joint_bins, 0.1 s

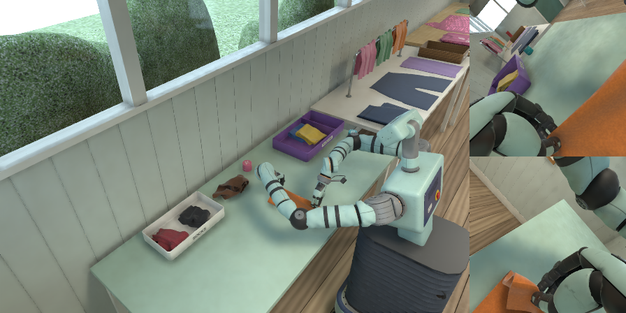R joints 94 19 -67 99 93 -68 30, 383 186 93, 0 5 -100, 3 100 5, 0, tips 17 35 103, 18 49 104, 4 47 103. L joints 73 51 -37 71 136 -99 -30, 600 186 92, 0 -8 -100, -1 100 -8, 1, tips 13 -36 102, 18 -50 104, 3 -49 103. Torso joints 158. Base. Camera -123 1302 1267, 54 -60 -59, -76 -64 -5

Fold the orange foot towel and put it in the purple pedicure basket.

125 131 127 132 126 129 127 0 128 128 128 128 128 128 128 128 128 127 125 127 128 124 131 128 0 128 128 128 128 128 128 128 128 128 128 128 128 128
